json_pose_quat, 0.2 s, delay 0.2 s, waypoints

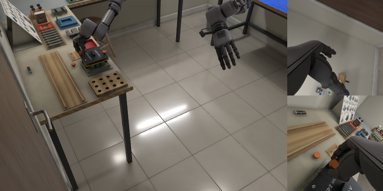R 309 -496 901, 0 1 -100, -40 -92 0, 25, tips 14 26 124, 22 65 126, 5 66 125, -12 43 55, -28 40 51. L 480 332 1119, 34 53 -78, -92 2 -39, 96, tips 15 12 123, 26 -105 124, 5 -106 125, -16 -106 122, -40 -102 103. Base. Camera 1427 305 1778, -68 -25 -69, -32 95 -2
{"right": {"position": [0.309, -0.496, 0.901], "rotation": [0.003, -0.979, 0.206, 0.002], "gripper": 0.025, "thumb": [0.014, 0.026, 0.124], "index": [0.022, 0.065, 0.126], "middle": [0.005, 0.066, 0.125], "ring": [-0.012, 0.043, 0.055], "little": [-0.028, 0.040, 0.051]}, "left": {"position": [0.480, 0.332, 1.119], "rotation": [0.328, -0.697, 0.635, 0.056], "gripper": 0.096, "thumb": [0.015, 0.012, 0.123], "index": [0.026, -0.105, 0.124], "middle": [0.005, -0.106, 0.125], "ring": [-0.016, -0.106, 0.122], "little": [-0.040, -0.102, 0.103]}, "base": [0.000, 0.000, 0.000]}

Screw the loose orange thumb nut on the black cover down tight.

{"right": {"position": [0.308, -0.494, 0.901], "rotation": [0.002, -0.972, -0.236, 0.002], "gripper": 0.027, "thumb": [0.014, 0.025, 0.124], "index": [0.022, 0.069, 0.126], "middle": [0.005, 0.067, 0.125], "ring": [-0.012, 0.041, 0.059], "little": [-0.028, 0.039, 0.055]}, "left": {"rotation": [0.326, -0.697, 0.636, 0.057]}}
